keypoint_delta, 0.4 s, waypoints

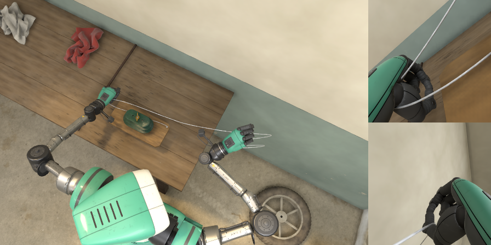R 312 1316 462, 87 22 45, 20 -98 9, 0, tips 17 40 106, 19 50 107, 6 45 63, -10 43 56, -22 42 51. L -306 1736 791, 25 86 44, -43 51 -74, 0, tips 17 -42 107, 20 -51 108, 7 -45 63, -10 -43 56, -22 -42 51. Base. Camera 1776, 3 94 34, 100 -3 0

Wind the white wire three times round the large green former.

R501500500t501508496i502494496m500499501r500500500l500500500 L499501501501499499501499499t503483488i503515488m500500500r500501501l500500500 B500500500
